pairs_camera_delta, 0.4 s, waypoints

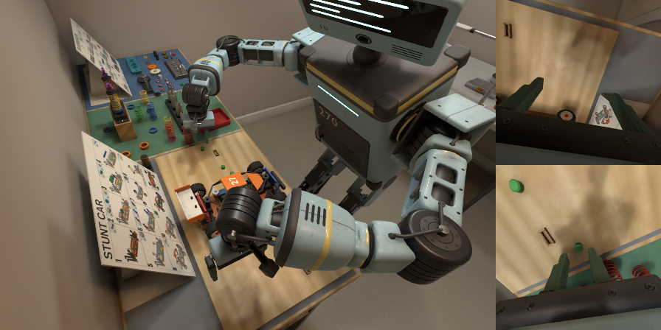R -184 -96 1015, -3 68 74, -97 15 -18, 32. L -22 224 589, -4 68 73, -88 33 -35, 110. Base. Camera 742, 4 -68 -73

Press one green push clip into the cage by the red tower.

R: position x=-1 y=+22 z=+22 rotation rx=-0.2 ry=-0.1 rz=+0.8 | L: position x=+0 y=+0 z=+0 | base forward=+0 left=+0 turn_left=+0.0
